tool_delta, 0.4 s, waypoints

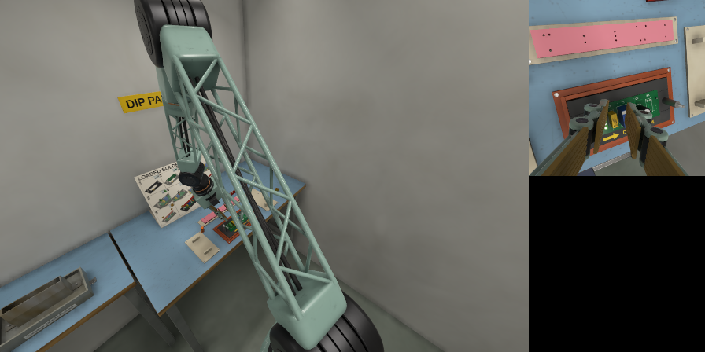R -195 724 702, 28 93 23, 80 -36 48, 28. Base. Camera 803, 0 56 83, 100 0 0

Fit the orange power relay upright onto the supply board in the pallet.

R503470492486509428500 B500500500
